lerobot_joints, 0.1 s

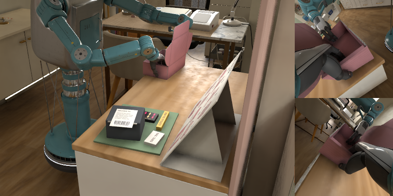R joints 59 23 -41 77 76 -74 -47, 569 -92 841, 3 10 -99, 21 97 11, 4, tips 15 39 122, 21 57 123, 4 59 123. L joints 74 17 -56 54 85 -79 -65, 595 98 839, 1 5 -100, 3 100 5, 44, tips 15 -17 124, 21 -75 125, 4 -77 125. Torso joints 249. Base. Camera 1072 -1476 1486, -33 82 -47, 93 38 1
{"right_j1.pos": 58.5, "right_j2.pos": 22.7, "right_j3.pos": -40.6, "right_j4.pos": 76.8, "right_j5.pos": 75.7, "right_j6.pos": -74.1, "right_j7.pos": -47.4, "right_grip.pos": 5, "right_thumb_x.pos": 15.1, "right_thumb_y.pos": 38.8, "right_thumb_z.pos": 122.1, "right_index_x.pos": 20.6, "right_index_y.pos": 57.1, "right_index_z.pos": 123.0, "right_middle_x.pos": 4.1, "right_middle_y.pos": 59.3, "right_middle_z.pos": 123.3, "left_j1.pos": 74.2, "left_j2.pos": 16.8, "left_j3.pos": -55.8, "left_j4.pos": 54.3, "left_j5.pos": 85.3, "left_j6.pos": -79.1, "left_j7.pos": -65.3, "left_grip.pos": 46, "left_thumb_x.pos": 15.3, "left_thumb_y.pos": -17.0, "left_thumb_z.pos": 124.1, "left_index_x.pos": 21.3, "left_index_y.pos": -74.7, "left_index_z.pos": 125.2, "left_middle_x.pos": 4.0, "left_middle_y.pos": -76.9, "left_middle_z.pos": 125.4, "t1.pos": 248.6, "forward.pos": 0.0, "left.pos": 0.0, "turn_left.pos": 0.0}

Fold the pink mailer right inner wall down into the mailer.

{"right_j1.pos": 58.9, "right_j2.pos": 22.3, "right_j3.pos": -40.5, "right_j4.pos": 76.5, "right_j5.pos": 75.9, "right_j6.pos": -74.0, "right_j7.pos": -47.3, "right_grip.pos": 0, "right_thumb_x.pos": 19.2, "right_thumb_y.pos": 61.8, "right_thumb_z.pos": 111.8, "right_index_x.pos": 20.1, "right_index_y.pos": 46.6, "right_index_z.pos": 118.6, "right_middle_x.pos": 4.3, "right_middle_y.pos": 55.3, "right_middle_z.pos": 121.5, "left_j1.pos": 74.2, "left_j2.pos": 16.8, "left_j3.pos": -56.3, "left_j4.pos": 54.1, "left_j5.pos": 84.6, "left_j6.pos": -79.3, "left_j7.pos": -65.2, "left_grip.pos": 43, "left_thumb_x.pos": 16.3, "left_thumb_y.pos": -25.0, "left_thumb_z.pos": 123.1, "left_index_x.pos": 21.4, "left_index_y.pos": -89.7, "left_index_z.pos": 126.2, "left_middle_x.pos": 4.0, "left_middle_y.pos": -74.9, "left_middle_z.pos": 126.4, "t1.pos": 247.9, "forward.pos": 0.1, "left.pos": 0.0, "turn_left.pos": 0.0}
